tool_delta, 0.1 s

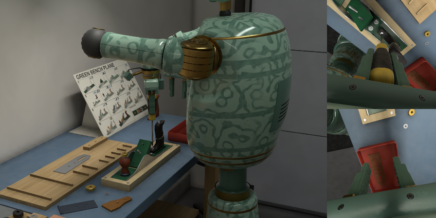R 59 525 1880, -1 100 -1, -89 -1 45, 42. L -41 531 1703, 3 100 1, -6 -1 100, 29. Base. Camera 1616, 0 30 95, 100 0 0

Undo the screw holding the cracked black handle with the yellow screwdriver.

R500500500500500500500 L502489459500500500490 B500500500
